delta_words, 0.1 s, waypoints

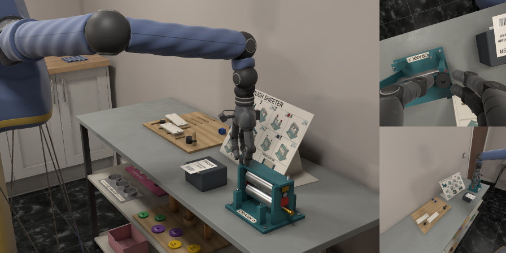R 157 634 1448, -1 100 0, -21 0 98, 31, tips 0 -28 177, 15 26 178, -15 26 179. Base. Camera 812, -1 34 94, 100 3 0

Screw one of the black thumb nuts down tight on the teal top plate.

R up 1 ccw 34 close 1t500500500i500500500m500500500 B500500500
